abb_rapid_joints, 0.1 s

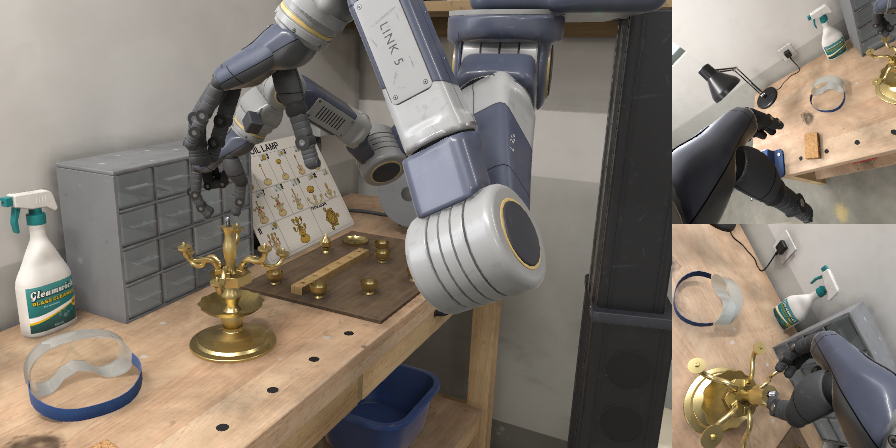R joints -5 55 -49 83 14 -97 38, 535 42 255, -1 -14 -99, 98 22 -4, 31, tips 15 23 124, 23 70 125, 7 70 125, -10 40 65, -21 39 59. L joints -92 -66 147 124 82 -115 15, 322 374 413, 0 0 -100, -100 0 0, 96, tips 15 12 123, 21 -106 124, 4 -106 125, -13 -107 122, -28 -104 102. Torso joints 760. Base. Camera 47 1016 536, 27 -92 -28, -96 -28 0
T_ROB_R: MoveAbsJ [-4.5,54.7,-49.0,83.0,13.6,-96.8,37.6], vmax, fine, tool0;
T_ROB_R: g_MoveTo 31.5;
T_ROB_R: Set_thumb [15.4,23.3,124.1];
T_ROB_R: Set_index [23.3,69.7,125.2];
T_ROB_R: Set_middle [6.5,69.9,125.3];
T_ROB_R: Set_ring [-9.5,40.5,65.5];
T_ROB_R: Set_little [-21.2,38.8,59.3];
T_ROB_L: MoveAbsJ [-92.3,-66.1,147.3,123.5,81.7,-115.2,15.4], vmax, fine, tool0;
T_ROB_L: g_MoveTo 96.0;
T_ROB_L: Set_thumb [15.0,12.0,123.1];
T_ROB_L: Set_index [21.1,-105.7,124.2];
T_ROB_L: Set_middle [4.0,-106.2,125.3];
T_ROB_L: Set_ring [-12.5,-106.9,121.5];
T_ROB_L: Set_little [-28.1,-104.4,102.2];
Set_torso [760.3];
Set_base [0.0,0.0,0.0];

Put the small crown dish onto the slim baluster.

T_ROB_R: MoveAbsJ [-1.5,53.4,-48.7,85.7,13.9,-97.2,35.6], vmax, fine, tool0;
T_ROB_R: g_MoveTo 58.3;
T_ROB_R: Set_thumb [15.4,6.3,124.1];
T_ROB_R: Set_index [23.3,87.7,125.2];
T_ROB_R: Set_middle [6.6,87.9,125.3];
T_ROB_R: Set_ring [-9.5,40.4,66.4];
T_ROB_R: Set_little [-21.0,38.8,59.4];
T_ROB_L: MoveAbsJ [-92.3,-66.2,147.3,123.6,81.7,-115.2,15.5], vmax, fine, tool0;
Set_base [-0.3,-0.1,0.0];
